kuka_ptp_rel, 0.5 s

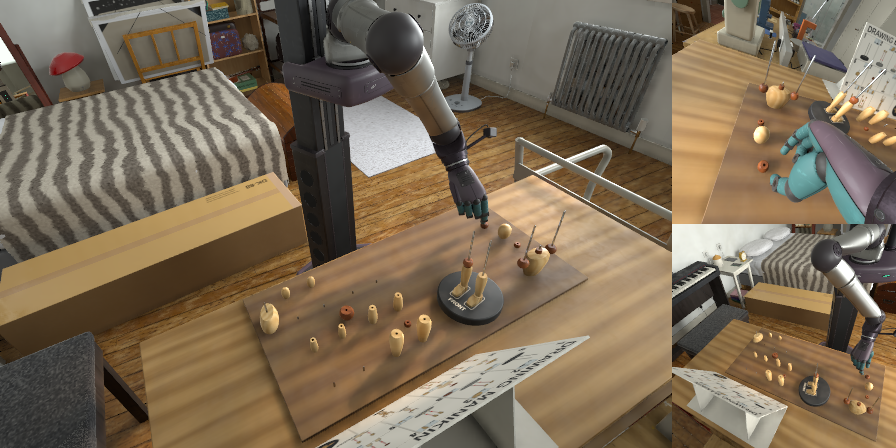R joints 36 86 36 117 21 -65 -17, 468 4 60, 18 21 -96, 76 -65 0, 19, tips 15 23 124, 16 71 125, 6 43 74, -10 40 66, -21 39 59. Torso joints 879. Base. Camera 764 -793 721, -55 53 -64, 74 67 -8

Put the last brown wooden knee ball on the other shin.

PTP_REL {A1 -3.06, A2 4.29, A3 -0.57, A4 -5.26, A5 -0.36, A6 0.15, A7 0.45}
GRIP(18.7)
